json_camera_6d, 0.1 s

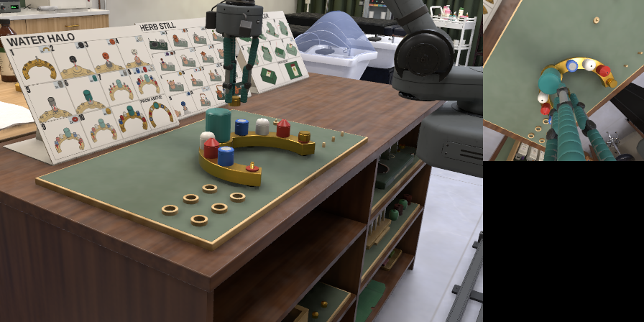R -15 -149 1171, -6 94 35, 63 -23 74, 26. Base. Camera 426, 4 -94 -35
{"arm": {"position": [-0.015, -0.149, 1.171], "rotation": [-0.778, -0.266, 0.570, 0.625, -0.234, 0.744], "gripper": 0.026}, "base": [0.000, 0.000, 0.000]}

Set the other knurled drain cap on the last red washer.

{"arm": {"position": [-0.003, -0.129, 1.121], "rotation": [-0.853, -0.223, 0.471, 0.518, -0.268, 0.812], "gripper": 0.022}, "base": [0.000, 0.000, 0.000]}
